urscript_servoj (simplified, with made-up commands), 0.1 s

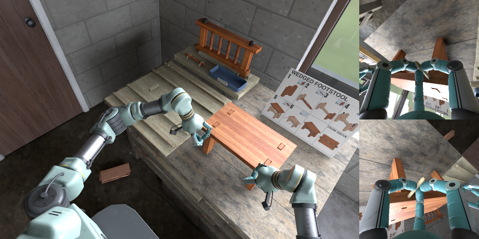R joints 84 34 -70 77 -113 96 105, 619 -133 991, 13 46 -88, 0 89 47, 5, tips 0 -14 132, 9 6 131, -6 5 132. L joints 77 32 -59 83 -126 102 106, 617 123 987, 19 -45 -87, 2 89 -45, 8, tips 0 13 132, 10 -6 132, -10 -6 132. Torso joints 336. Base. Camera 155 -166 1790, 46 43 -78, 70 -71 2
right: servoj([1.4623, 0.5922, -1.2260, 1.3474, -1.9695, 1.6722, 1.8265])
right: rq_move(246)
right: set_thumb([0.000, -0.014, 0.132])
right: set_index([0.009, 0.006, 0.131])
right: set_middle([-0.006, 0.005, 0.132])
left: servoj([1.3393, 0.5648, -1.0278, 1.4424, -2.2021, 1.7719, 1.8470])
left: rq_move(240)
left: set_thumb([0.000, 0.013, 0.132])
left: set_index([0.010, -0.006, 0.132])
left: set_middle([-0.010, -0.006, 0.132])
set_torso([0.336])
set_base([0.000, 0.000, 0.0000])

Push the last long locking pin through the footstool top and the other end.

right: servoj([1.4614, 0.5923, -1.2260, 1.3467, -1.9698, 1.6709, 1.8259])
right: rq_move(255)
right: set_thumb([0.000, -0.011, 0.130])
right: set_index([0.007, 0.004, 0.129])
right: set_middle([-0.003, 0.002, 0.129])
left: servoj([1.3388, 0.5653, -1.0272, 1.4435, -2.2025, 1.7716, 1.8482])
left: rq_move(255)
left: set_thumb([0.000, 0.009, 0.130])
left: set_index([0.010, -0.004, 0.131])
left: set_middle([-0.010, -0.003, 0.131])
